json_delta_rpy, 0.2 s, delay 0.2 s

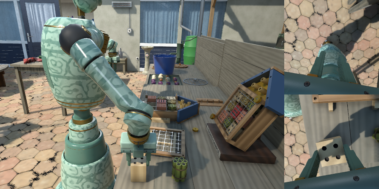R 50 -651 71, 12 21 -97, 87 -50 0, 52. L 343 330 162, 0 -1 -100, 54 -84 0, 29. Base. Camera -208 -1124 514, 47 82 -34, 87 -49 1

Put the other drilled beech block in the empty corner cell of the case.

{"right": {"position": {"x": 0.7, "y": 0.9, "z": 38.6}, "rotation": {"roll": -0.1, "pitch": 0.1, "yaw": 0.3}, "grip": 0.38}}
